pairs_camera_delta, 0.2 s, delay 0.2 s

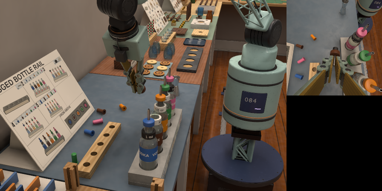R -21 -32 1120, 15 67 73, 92 18 -35, 7. Base. Camera 665, 0 -90 -44

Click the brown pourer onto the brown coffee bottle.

position x=+15 y=-45 z=-65 rotation rx=-14.7 ry=-5.9 rz=+3.5 grip=-7 | base forward=+0 left=+0 turn_left=+0.0
